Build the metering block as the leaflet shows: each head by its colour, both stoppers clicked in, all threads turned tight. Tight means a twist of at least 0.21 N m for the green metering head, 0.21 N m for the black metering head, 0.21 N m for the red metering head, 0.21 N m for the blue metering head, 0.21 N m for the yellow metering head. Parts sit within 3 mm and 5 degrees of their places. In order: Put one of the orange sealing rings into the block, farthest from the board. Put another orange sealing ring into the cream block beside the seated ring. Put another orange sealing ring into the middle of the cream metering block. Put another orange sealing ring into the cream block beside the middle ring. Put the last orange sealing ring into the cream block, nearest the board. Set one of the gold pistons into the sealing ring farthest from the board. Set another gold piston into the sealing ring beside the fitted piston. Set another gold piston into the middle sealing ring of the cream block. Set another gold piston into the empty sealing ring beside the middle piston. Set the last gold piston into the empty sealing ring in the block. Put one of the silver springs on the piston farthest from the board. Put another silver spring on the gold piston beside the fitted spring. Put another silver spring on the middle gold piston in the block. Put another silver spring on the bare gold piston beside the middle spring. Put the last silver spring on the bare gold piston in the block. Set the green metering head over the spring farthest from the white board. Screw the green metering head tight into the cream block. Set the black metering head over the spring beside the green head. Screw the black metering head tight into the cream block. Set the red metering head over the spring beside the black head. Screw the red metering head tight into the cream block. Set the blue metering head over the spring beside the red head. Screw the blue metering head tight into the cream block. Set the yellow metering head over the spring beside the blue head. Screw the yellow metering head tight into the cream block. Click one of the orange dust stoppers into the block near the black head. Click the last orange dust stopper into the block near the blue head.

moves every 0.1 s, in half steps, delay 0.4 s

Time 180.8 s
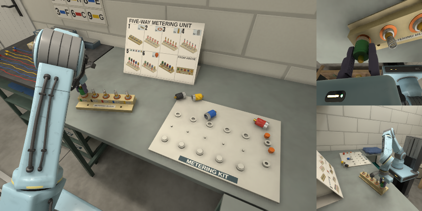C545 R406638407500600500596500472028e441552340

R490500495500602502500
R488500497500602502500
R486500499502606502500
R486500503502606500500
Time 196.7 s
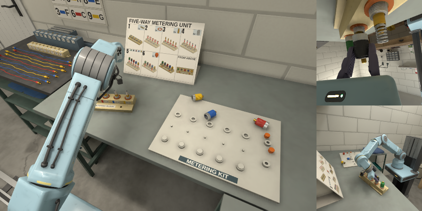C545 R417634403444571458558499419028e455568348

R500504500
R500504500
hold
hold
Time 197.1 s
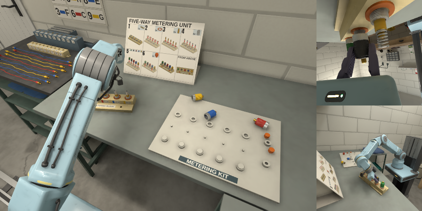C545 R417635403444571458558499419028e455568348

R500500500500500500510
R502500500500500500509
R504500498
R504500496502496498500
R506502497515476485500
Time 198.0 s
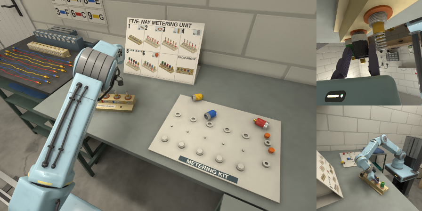C545 R418636402444572458559499420037e455568348

R503500506544476476500
R500500504546498478500
R496500502544508480500
R498500502527502490500
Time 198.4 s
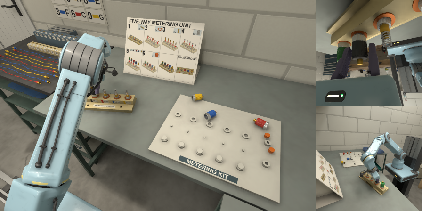C545 R420637403480591464588501452037e448562346

R500500504510492497500
R502502504502492500500
hold
hold
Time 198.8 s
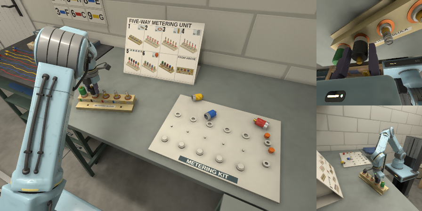C545 R420637404499600496591500458037e444549337

hold
R500500500500500500483
hold
hold
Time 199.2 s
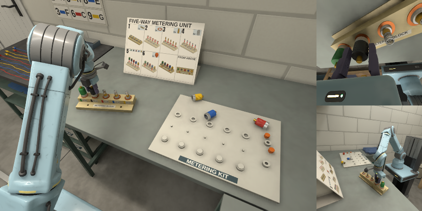C545 R420637404500600500593500462037e444547335

hold
hold
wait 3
R502500498500514500500
R498500496498538500500
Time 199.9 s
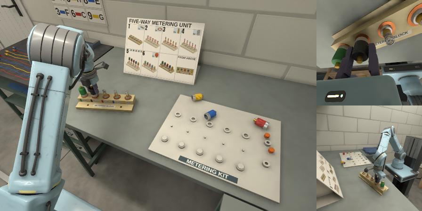C545 R420637405500600500593500462029e444548335

R495502494500564500500
R493502493500588502500
R489502493500602502500
R488502495500606502500
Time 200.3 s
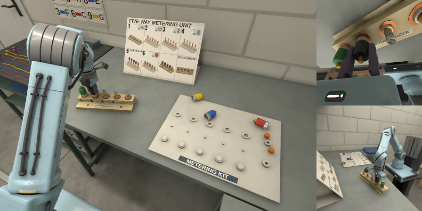C545 R419637405500600500591500459028e443547335

R488502497500606502500
R486502501502610502500
R486502503502612502500
R487502507502610502500
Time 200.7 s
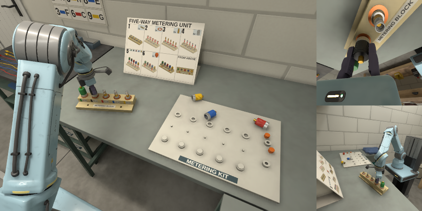C545 R418637403500600500550500413028e438545334

R489502509502612502500
R491502511502612502500
R493502513502612502500
R495500514502610502500
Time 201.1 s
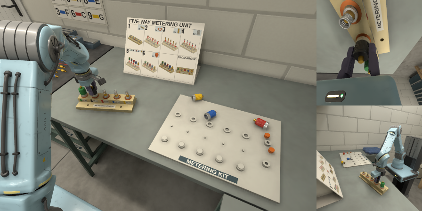C545 R415637403501600499470499405028e430544334

R497500514502610502500
R501500516502612502500
R503500514502612502500
R507500513502612500500
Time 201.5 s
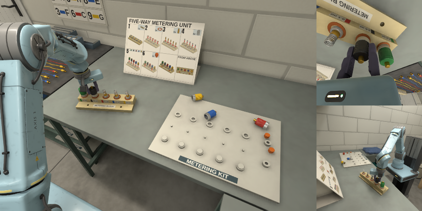C545 R413637405500600499408500460028e421544335

R509500511500610502500e462514505
R511500509500612502500e462514505
R513500507502610502500
R514500503502610502500
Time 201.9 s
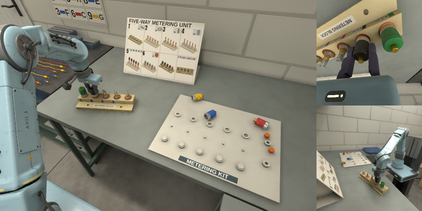C545 R413637407500600499409500543028e414546336

R514500501500610502500
R514502497500610502500
R514502495502610500500
R511502491500610500500
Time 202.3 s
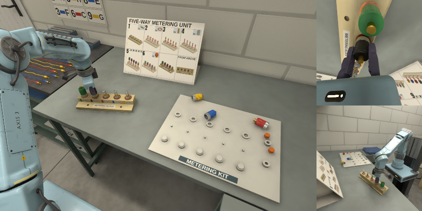C545 R415637409500600499472501596028e406549337

R509502489500612502500
R507502487500610500500
R505502486500610500500
R501502486500612500500
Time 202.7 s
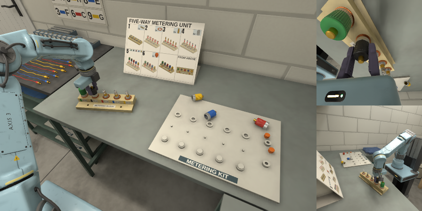C545 R418637409500600499553501585028e399552337

R499502486500612500500
R495502486500610500500
R493502489500592500500
R495502494500550500500
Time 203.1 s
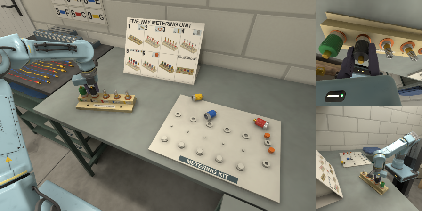C545 R420637407500600499599500516028e390555337

R498500498500514500500
hold
hold
R500500500500500500510
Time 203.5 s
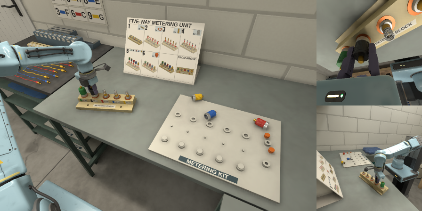C545 R419637404500600500580500440028e381561337

R502500500500500500509
R504500498
R506500495500496500500
R506500499500476500500
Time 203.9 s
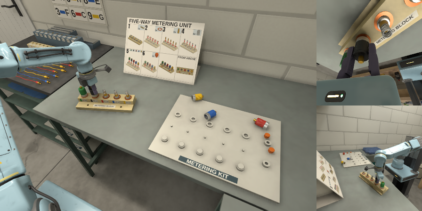C545 R419637404500600500576499435028e380562337

R507500505500450500500
R507500511500420500500
R505498516500400500500
R502498518500390500500
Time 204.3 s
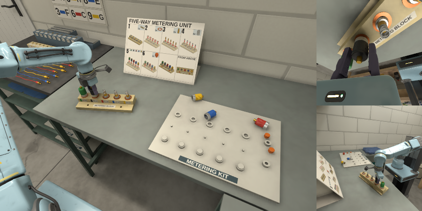C545 R419637403500600500577500436037e380561336

R498498518500388500500
R495498516500388500500
R493500515500388500500
R487500513500390500500
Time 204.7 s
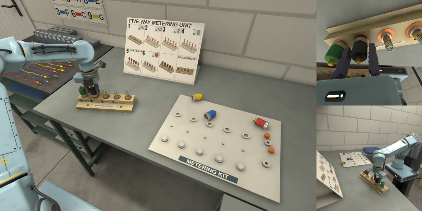C545 R421637406500600500600500497037e388557337

R485500511500390500500
R485500507500388500500
R484500503500388500500
R482500500500390498500
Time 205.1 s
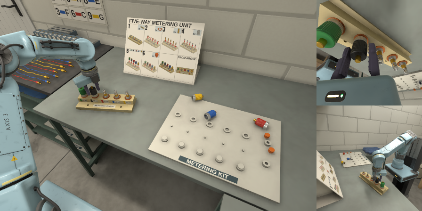C545 R419637410500600500568500573037e397553338

R482500496500390498500
R483500491500388500500
R487500489500390500500
R489500487500390500500
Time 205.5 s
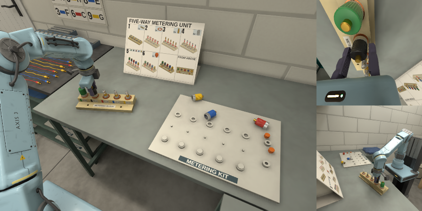C545 R416637411500600500490500599037e405550338

R493500485500388498500
R496502482500390498500e525486490
R498500482500390500500e527486490
R502500482500390500500
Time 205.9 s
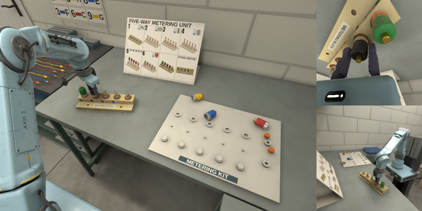C545 R413637409500600500418500557037e412547337

R507500483500390498500
R509500485500388498500
R513500489500388500500
R515500491500388500500
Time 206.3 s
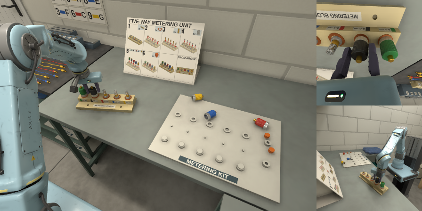C545 R412637405500600500403500477037e418544335

R516500495500390500500
R516500497500390498500
R518500500500394498500
R516500505500396500500
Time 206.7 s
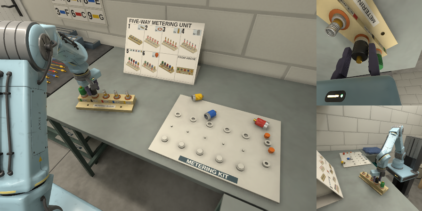C545 R414637402500600500453500412037e427543334

R515500509500396500500
R513502511500396498500
R511500511500396498500
R507500511500416500500
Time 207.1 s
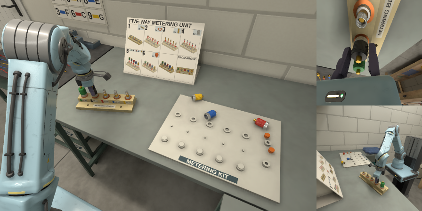C545 R418637402500600500534500406037e436544333

R503500510500442500500
R499500506500462500500
R498500504500478500500
R498500502500488500500
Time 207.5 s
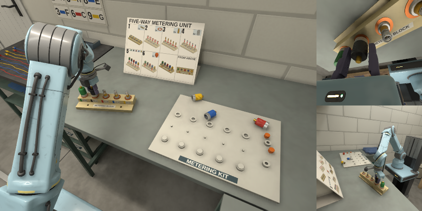C545 R420637404500600500590500456037e443547335

hold
hold
R500500500500500500483
hold
